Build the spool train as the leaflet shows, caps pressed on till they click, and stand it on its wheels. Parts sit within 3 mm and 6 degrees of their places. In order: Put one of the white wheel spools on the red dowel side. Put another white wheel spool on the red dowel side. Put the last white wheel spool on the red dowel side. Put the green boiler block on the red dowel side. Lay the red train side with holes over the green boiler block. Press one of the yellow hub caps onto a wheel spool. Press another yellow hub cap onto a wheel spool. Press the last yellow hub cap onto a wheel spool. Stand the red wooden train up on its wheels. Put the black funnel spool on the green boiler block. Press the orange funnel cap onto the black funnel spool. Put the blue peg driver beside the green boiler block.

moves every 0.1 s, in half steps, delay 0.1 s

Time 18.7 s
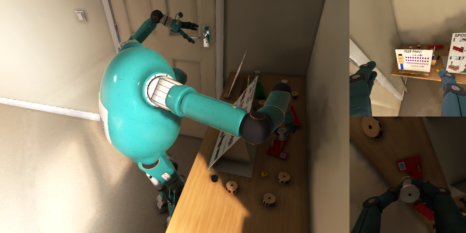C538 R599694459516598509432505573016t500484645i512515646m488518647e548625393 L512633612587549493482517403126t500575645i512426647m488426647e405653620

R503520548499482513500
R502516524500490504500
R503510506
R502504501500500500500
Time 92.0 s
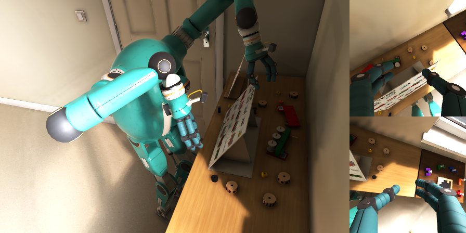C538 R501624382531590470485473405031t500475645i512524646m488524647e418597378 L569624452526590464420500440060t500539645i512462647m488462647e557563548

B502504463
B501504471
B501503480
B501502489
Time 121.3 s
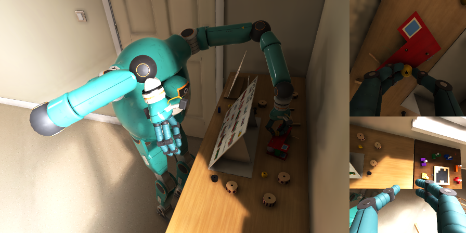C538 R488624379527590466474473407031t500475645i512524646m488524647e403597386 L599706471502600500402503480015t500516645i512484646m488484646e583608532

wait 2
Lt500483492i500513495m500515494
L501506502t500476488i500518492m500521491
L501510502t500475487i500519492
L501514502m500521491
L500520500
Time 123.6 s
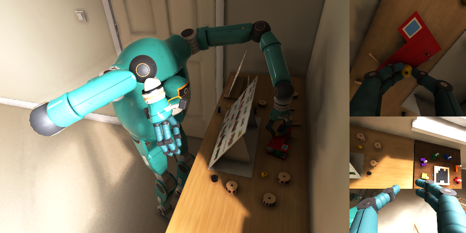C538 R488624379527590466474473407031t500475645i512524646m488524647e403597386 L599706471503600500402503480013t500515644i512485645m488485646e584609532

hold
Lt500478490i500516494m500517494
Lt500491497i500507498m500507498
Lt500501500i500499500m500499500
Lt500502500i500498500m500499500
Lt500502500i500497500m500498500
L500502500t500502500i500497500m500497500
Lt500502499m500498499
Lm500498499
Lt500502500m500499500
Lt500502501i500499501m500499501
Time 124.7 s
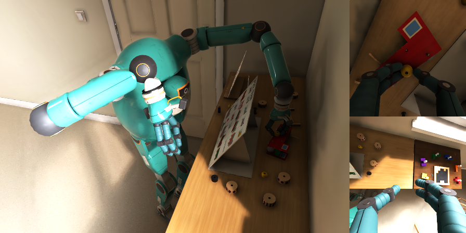C538 R488624379527590466474473407031t500475645i512524646m488524647e403597386 L599706471503600500402503480023t500520644i512480646m488480645e584609532

Lt500502501i500498500m500499501
Lt500502501m500499501
Li500499500m500499500
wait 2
L500480500
L501456502
L501430502
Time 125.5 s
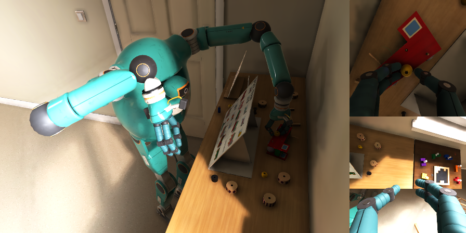C538 R488624379527590466474473407031t500475645i512524646m488524647e403597386 L599705471502600500402502480027t500522646i512478646m488478646e584608533

L498416501
L500404500502500499500
L501404502499500496500
L503404508488500484500e488440550
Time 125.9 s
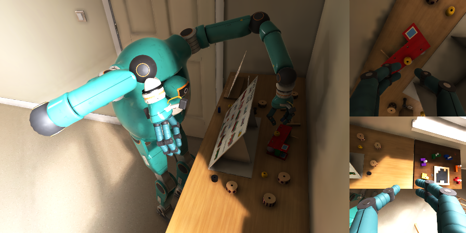C538 R488624379527590466474473407031t500475645i512524646m488524647e403597386 L599687471503600500402503480027t500522646i512478646m488478646e583599537

L503404518476500473500e483436576
L508406527475500468500
L512408531477500470500
L515416536486500478500
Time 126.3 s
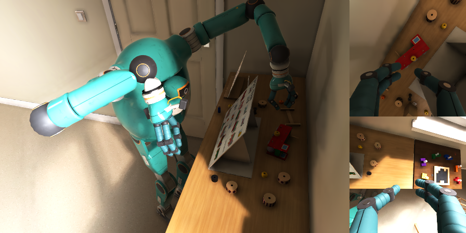C538 R488624379528590466474473407031t500475645i512524646m488524647e403597386 L600666474521597486404517479027t500522646i512478646m488478646e579587552

L519416538493500485500
L521422540497500490500
L518434539498500491500
L515450532497500492500
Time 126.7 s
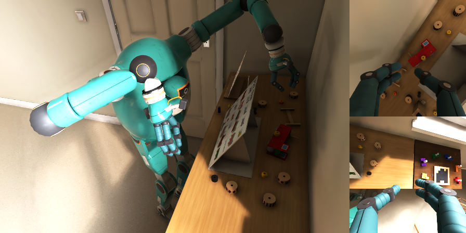C538 R488624379527590466474473407031t500475645i512524646m488524647e403597386 L604648482533592479407528477027t500522646i512478646m488478646e575583567

L512464521495500494500
L507482512
hold
R500500500
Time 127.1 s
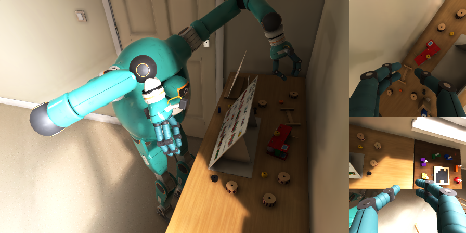C538 R488624379527590466474473407031t500475645i512524646m488524647e403597386 L607640487537590476408532476027t500522646i512478646m488478646e573583574

hold
hold
B500500504
B500499512
B499497521
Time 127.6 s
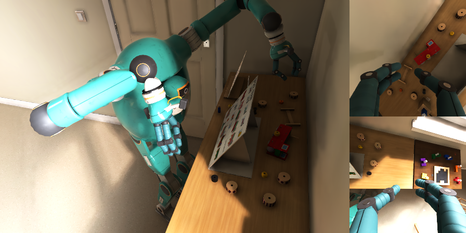C538 R488624379528590466475473407031t500475645i512524646m488524647e403597385 L607640488537590477408532476027t500522646i512478646m488478646e572583575

B499496529
B499496537
B499495544
B498494551
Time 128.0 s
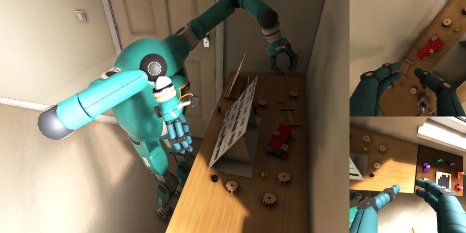C538 R498624381530590469482473405031t500475645i512524646m488524647e413597380 L607640499539590480411532468027t500522646i512478646m488478646e565583583

B498493558
B498492564
B498492569
B498491573
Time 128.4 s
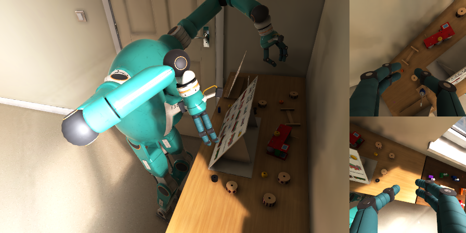C538 R517624388535590474499473404031t500475645i512524646m488524647e433597373 L604640523542590487417532454027t500522646i512478646m488478646e549583599

B498491577
B498491580
B498490582
B498490583
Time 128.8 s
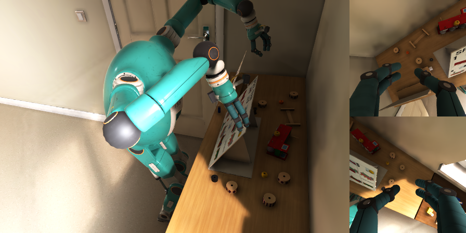C538 R540624402540590483521473406031t500475645i512524646m488524647e462597368 L594640554544590497430532436027t500522646i512478646m488478646e523583615

B498490583
B498490581
B498490580
B498491578
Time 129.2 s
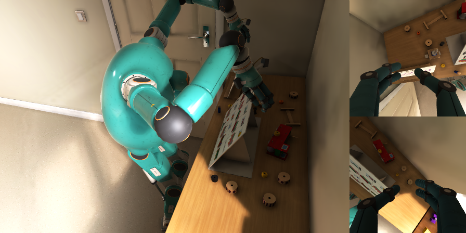C538 R560624423543590493544473414031t500475645i512524646m488524647e493597371 L575640583543590507448531421027t500522646i512478646m488478646e492583625

B498492573
B498492570
B498492565
B498493560
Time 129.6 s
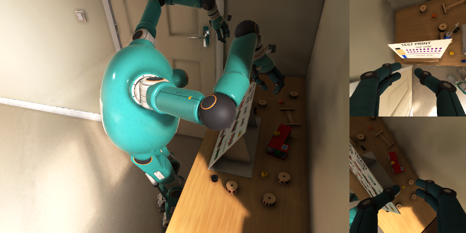C538 R574624446543590503562473426031t500475645i512524646m488524647e520597380 L553640605540590517467531411027t500522646i512478646m488478646e462583627

B498494552
B499495546
B499495538
B499496531
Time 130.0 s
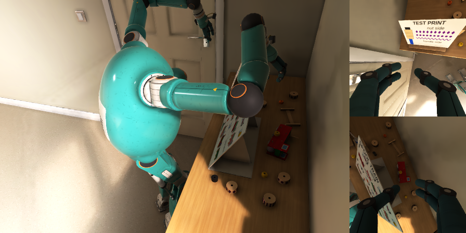C538 R580624464542590510573473437031t500475645i512524646m488524647e539597390 L533640618537590523482531407027t500522646i512478646m488478646e440583624

B499497523
B500499514
hold
hold
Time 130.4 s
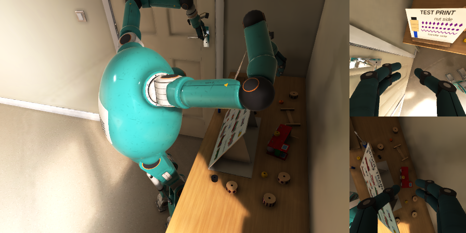C538 R582624472541590513577473443031t500475645i512524646m488524647e546597395 L524640622535590526489532406027t500522646i512478646m488478646e431583622

hold
hold
hold
hold
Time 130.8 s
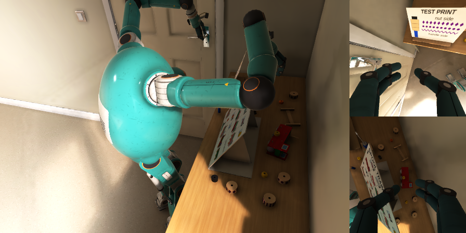C538 R583624473541590513577473443031t500475645i512524646m488524647e546597396 L524640622535590526489532406027t500522646i512478646m488478646e431583622

hold
R482510510501504503500t500499500i500502500m500501500
R462520524502510504500
R449530549506512506500i500501500
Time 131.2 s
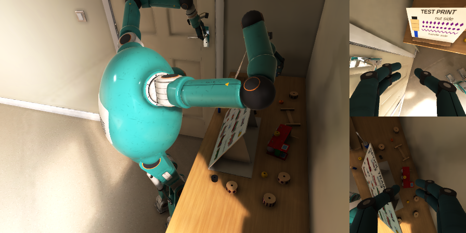C538 R580626474541590513576474441032t500475645i512524646m488524647e546597396 L524640622535590526489532406027t500522646i512478646m488478646e431583622

R446536570510512506500
R444542581517512506500
R447544580525512506500
R445546579526512507500
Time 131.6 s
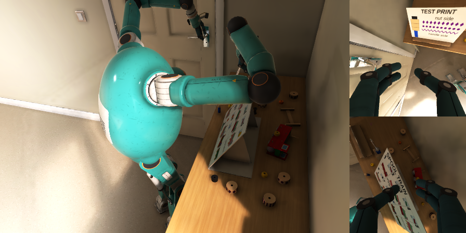C538 R568634489538590518571484432033t500474645i512525646m488525647e553600406 L524640623535590526489531406027t500522646i512478646m488478646e431583622

R445548579523512509500e530524558
R447550580519514511500
R451548580518514513500
R451552580511516516500
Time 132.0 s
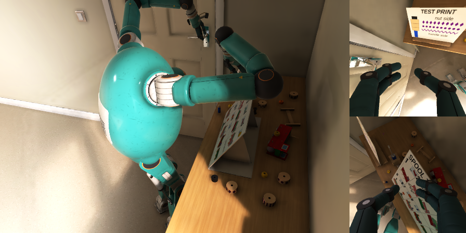C538 R557644507535589529565500424033t500474645i512525646m488525647e560606419 L524640622535590526489532406027t500522646i512478646m488478646e431583622

R452554579501516522500
R456556581485516528500
R461560579470516534500
R466568575463516534500
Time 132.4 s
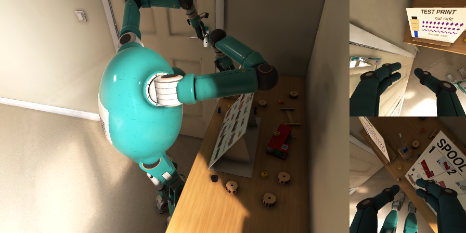C538 R547657524521595521554507416033t500474645i512525646m488525647e565613441 L524640622535590526489532406027t500522646i512478646m488478646e431583622

R473578568464514532500
R493588554475510522500
R516594540489506510500
R530598532498502503500
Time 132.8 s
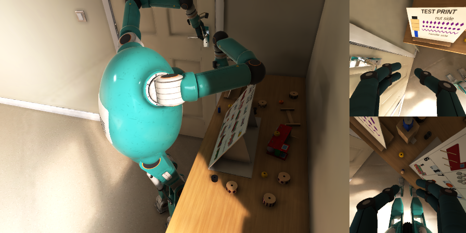C538 R543674537502600498546497411033t500474645i512525646m488525647e562621466 L524640623535590526489532406027t500522646i512478646m488478646e431583622

R534598532
R536596533
R534594532
R534588530
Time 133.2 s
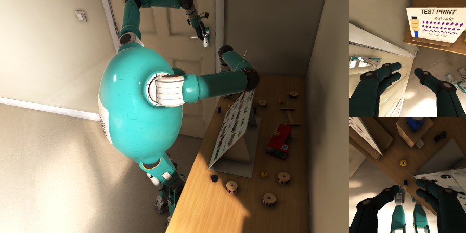C538 R550696544501600497545497411033t500474645i512525646m488525647e559632471 L524640622535590526489532406027t500522646i512478646m488478646e431583622

R531580526
R524564522
R516546517
R510528511
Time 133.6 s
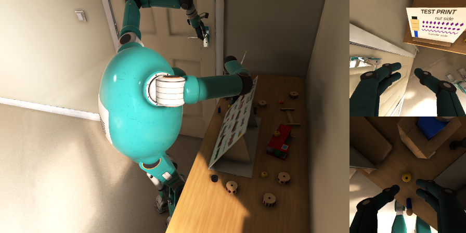C538 R556712550501600497545497411033t500474645i512525646m488525647e554641477 L524640622535590526489532406027t500522646i512478646m488478646e431583622

R507516504
hold
R500502500
hold
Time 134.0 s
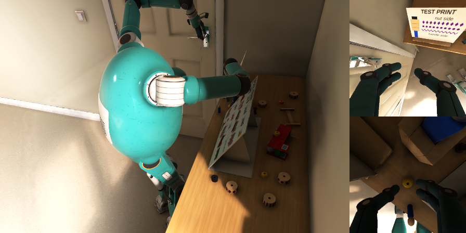C538 R558715551501600498545497411033t500474645i512525646m488525647e553643479 L524640622535590526489532406027t500522646i512478646m488478646e431583622

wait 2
R502500501
R502504501
R501508503
R502512501
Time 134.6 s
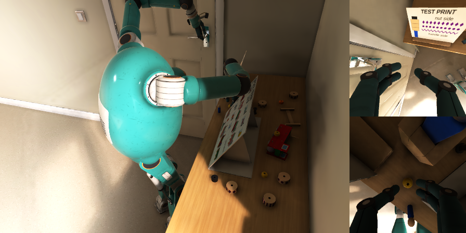C538 R558715551501600498545497411033t500474645i512525646m488525647e552643479 L524640622535590526489532406027t500522646i512478646m488478646e431583622

R502512501
R502510501
R501510503
R501512503
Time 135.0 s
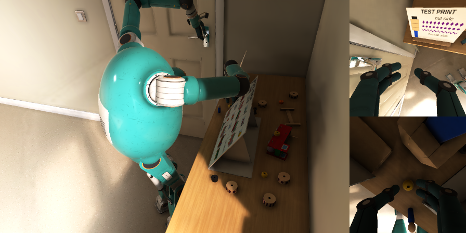C538 R558717551501600498545497411033t500474645i512525646m488525647e552644480 L524640622535590526489531406027t500522646i512478646m488478646e431583622

R500512500
R500510500
R500510500
R500512500
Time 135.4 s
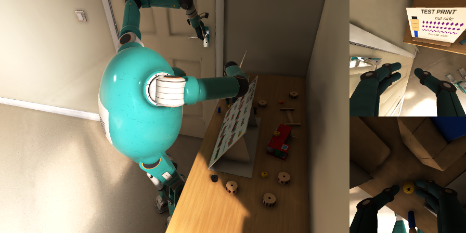C538 R558720551501600498545497411033t500474645i512525646m488525647e551645480 L524640622535590526489532406027t500522646i512478646m488478646e431583622

R500512500
R501500498
Rt500498501
Rt500498501
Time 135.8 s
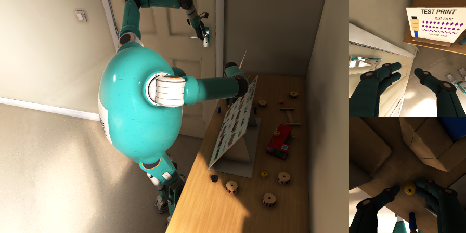C538 R558721551501600498545498411033t500475645i512525646m488525647e551645480 L524640622535590526489531406027t500522646i512478646m488478646e431583622

hold
Rt500498501
R500500500
R500500500t500504500i500496500m500495500
Rt500505500
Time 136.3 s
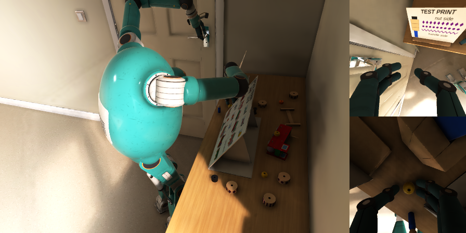C538 R558720551501600498545497411034t500474646i512525646m488525647e551645480 L524640622535590526489532406027t500522646i512478646m488478646e431583622

Rt500505500i500496500m500495500
Rt500505500i500496500m500495500
Rt500505500i500496500m500495500
Rt500505500i500496500m500495500
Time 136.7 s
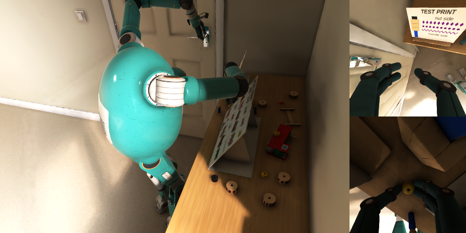C538 R558720551501600498545497411022t500480646i512520646m488519647e551645480 L524640622535590526489532406027t500522646i512478646m488478646e431583622

Rt500501500i500496500m500499500
Rt500499500i500496501
Ri500496500
R500500500i500495500
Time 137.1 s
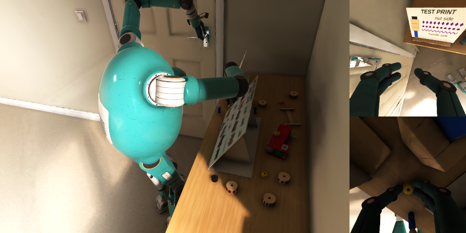C538 R558720551501600498545497411019t500481646i512516647m488518647e551645480 L524640622535590526489532406027t500522646i512478646m488478646e431583622

Rt500505499i500498499m500496499
Rt500511496i500495497m500492497
Ri500495498
Rt500510496i500494497m500492497
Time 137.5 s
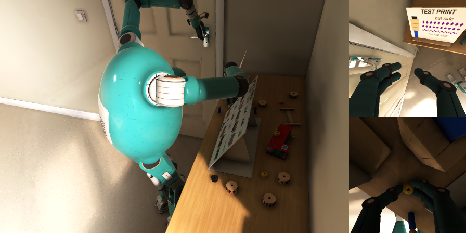C538 R558720551501600498545497411016t500482645i512514646m488517647e551645480 L524640622535590526489531406027t500522646i512478646m488478646e431583622

Rt500510496i500493498m500491497
hold
Rt500510496
hold
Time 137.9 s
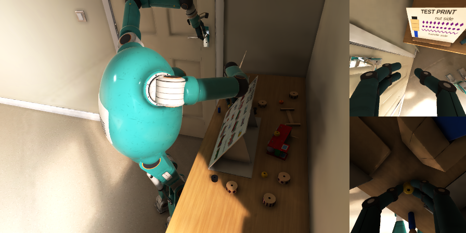C538 R558720551501600498545497411015t500483645i512514646m488517647e551645480 L524640622535590526489532406027t500522646i512478646m488478646e431583622

hold
R501474498503500499500
R501446498507500497500
R500418496519502488500
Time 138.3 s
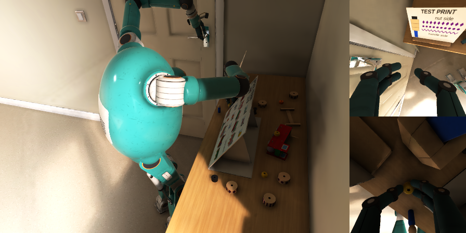C538 R558717551502600499545498411015t500483645i512514646m488517647e552644479 L524640623535590526489531406027t500522646i512478646m488478646e431583622

R499402490531502479500
R502394485543500472500t500511496i500493497m500490496
R501396479548500471500t500512495i500491496m500489496
R501396475542500474500t500514495i500490496m500488496
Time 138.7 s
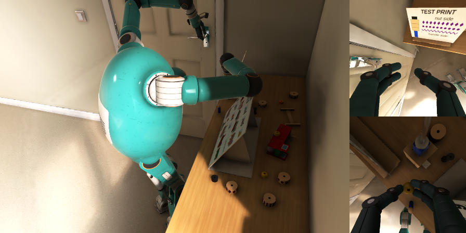C538 R559695549519595524545513412015t500483645i512513646m488516646e560635465 L524640622535590526489531406027t500522646i512478646m488478646e431583622

R504398470527500482500
R511398467513502489500i500491497
R515402460500502496500
R519406453495502497500
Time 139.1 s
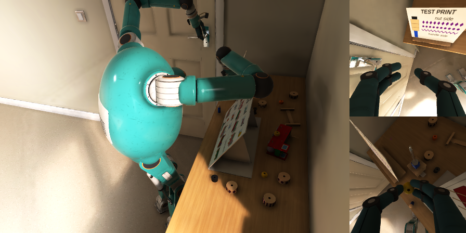C538 R561673543531586540547523415014t500484645i512513646m488517647e564626449 L524640622535590526489531406027t500522646i512478646m488478646e431583622

R522410443495504497500t500512495i500492497
R525418436494504499500t500509497i500494498m500491497
R526424429492504498500
R529434422491504495500
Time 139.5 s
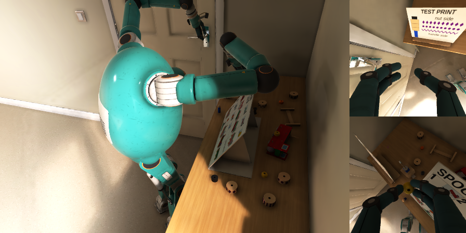C538 R566654530534587536545519413015t500483645i512513646m488517647e565614439 L524640622535590526489531406027t500522646i512478646m488478646e431583622

R531446414491504495500
R534460409490504497500
R536472402489504496500
R534490401489504496500
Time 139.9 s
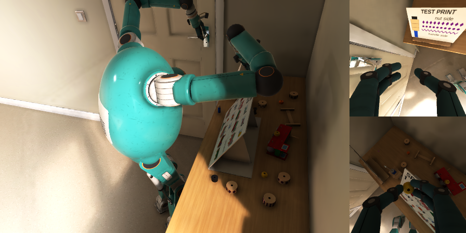C538 R573643510538588530543511411015t500483645i512513646m488517647e561606423 L524640622535590526489531406027t500522646i512478646m488478646e431583622

R537506401489506496500
R535522404489506496500
R534536406489504496500
R530552411490504497500
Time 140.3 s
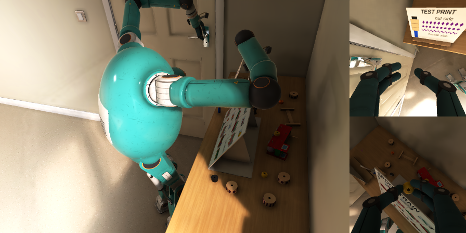C538 R580645489542588521540503408015t500483645i512513646m488517647e554604405 L524640622535590526489531406027t500522646i512478646m488478646e431583622

R529564417490504497500
R525576428492504498500e463500452
R521584438492504498500e472506465
R518590448491502506500
